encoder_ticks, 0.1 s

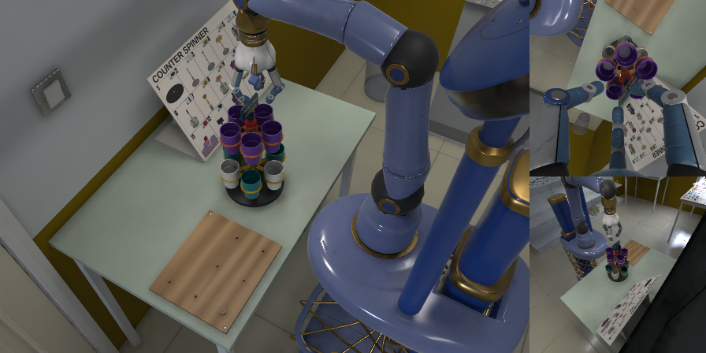R joints -2 2 -7 93 1 87 -4, 425 -25 364, -2 1 -100, 100 0 -2, 41, tips 0 -30 146, 24 15 146, -24 14 146. Torso joints 528. Base. Camera -34 688 1156, 32 -52 -79, -86 -50 -2
2023,2066,1973,3104,2057,3034,1998,41,0,-30,146,24,15,146,-24,14,146,528,0,0,2048

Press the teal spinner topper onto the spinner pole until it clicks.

2020,1985,1977,3167,2047,3044,2006,59,0,-38,147,32,19,147,-32,19,146,528,0,0,2048
